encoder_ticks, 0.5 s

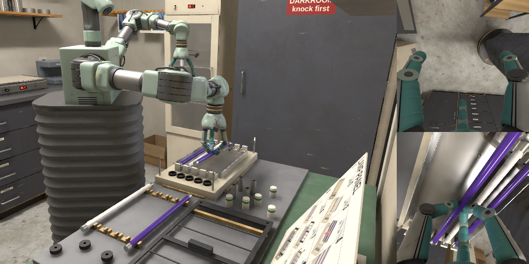R joints 90 42 -99 105 -123 100 65, 482 -217 935, -3 -3 -100, -83 55 1, 7, tips 0 -19 146, 3 7 145, -7 6 143. L joints -20 126 24 112 -86 93 -85, 394 377 1141, 0 0 -100, 0 -100 0, 142, tips 0 82 147, 71 -41 147, -71 -41 147. Torso joints 398. Base. Camera 309 -1301 1359, 10 95 -30, 99 -10 2
3070,2529,921,3239,649,3187,2791,7,0,-19,146,3,7,145,-7,6,143,1815,3481,2325,3326,1065,3101,1085,142,0,82,147,71,-41,147,-71,-41,147,398,0,0,2048

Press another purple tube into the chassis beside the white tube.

3044,2545,933,3251,639,3151,2805,28,0,10,128,-28,-17,112,20,-12,118,1816,3481,2325,3326,1065,3101,1085,142,0,82,147,71,-41,147,-71,-41,147,398,0,0,2048
